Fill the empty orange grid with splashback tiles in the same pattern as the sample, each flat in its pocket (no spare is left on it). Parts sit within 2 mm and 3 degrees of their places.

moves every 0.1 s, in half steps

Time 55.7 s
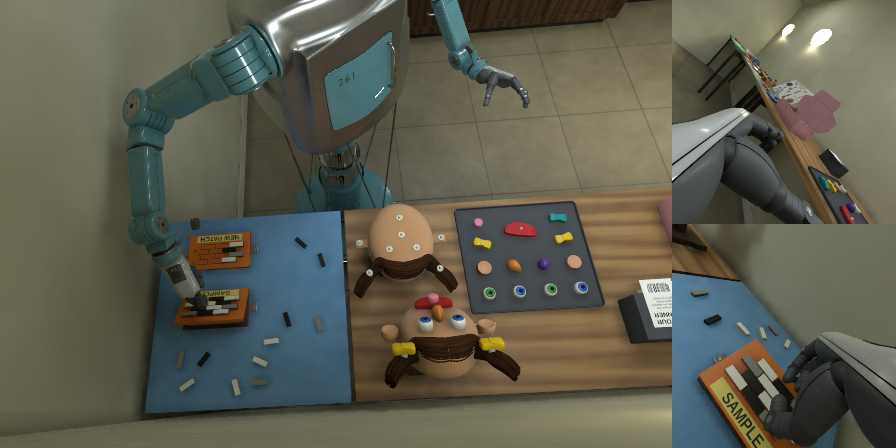C567 R400754307509599493537490408009t517530607i518564608m506544574e376695402 L610759451500500400400498500096t515512623i521394624m504394625e553707530

R490478426490480519500
R490488426490480519500
R489496424490480519500
R490510426490480519500
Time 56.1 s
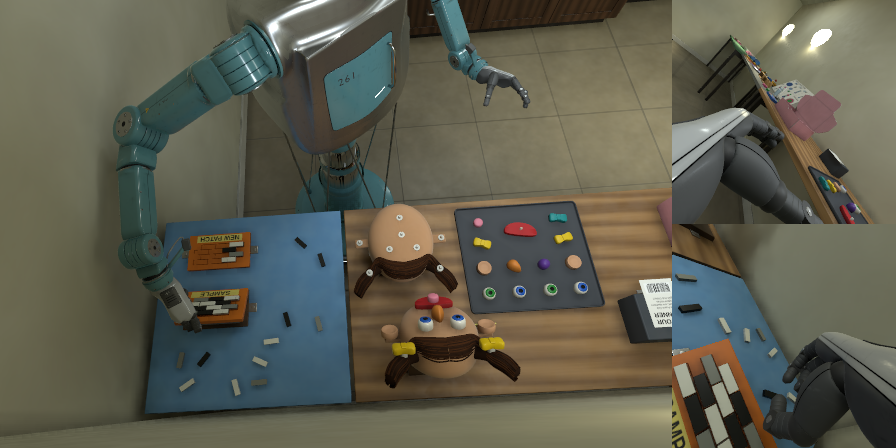C567 R398751291497599487552490415009t517530607i518564608m506543574e376693386 L610759451500500400400498500096t515512623i521394624m504394625e553707530

R491522427490480519500
R491536433490480519500
R491546439489480518500
R492554449489480518500
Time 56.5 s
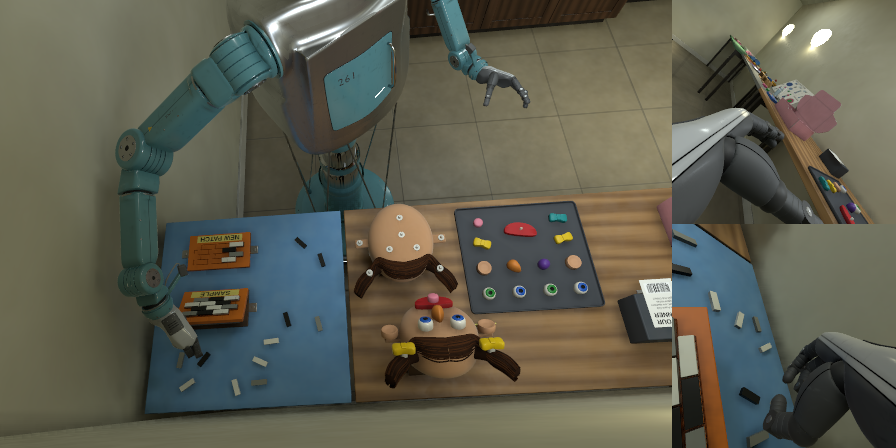C567 R395758277486597479565493424009t517530607i518564608m506543574e382694372 L610759451500501400400498500096t515512623i521394624m504394625e553707530

R493558456489480521500
R495560464489478521500
R497556470490480519500
R498544480491482516500
